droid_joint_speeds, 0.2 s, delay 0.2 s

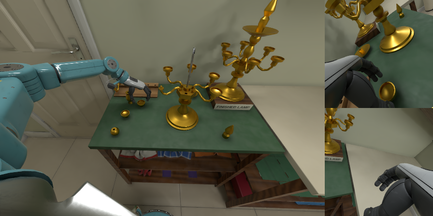R joints 126 76 -83 127 80 -95 75, 455 -332 294, 5 12 -99, 91 -41 0, 52, tips 15 13 124, 24 80 125, 6 80 125. L joints 92 63 -95 77 122 -51 -49, 563 350 48, -5 -7 -100, -64 77 -3, 59, tips 15 -10 124, 24 -84 125, 6 -84 125. Torso joints 234. Base. Camera 172 34 488, 63 30 -72, 43 -90 0

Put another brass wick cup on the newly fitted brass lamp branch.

[0.00, 0.00, 0.00, 0.00, 0.00, 0.00, 0.00, 0.46, 0.000, 0.000, 0.000, 0.000, 0.000, 0.000, 0.000, 0.000, 0.000, -0.01, 0.02, 0.00, 0.02, -0.01, 0.01, 0.01, 0.44, 0.001, 0.000, 0.000, 0.000, 0.009, 0.000, 0.000, 0.009, 0.000, 0.000, 0.000, 0.000, 0.00]
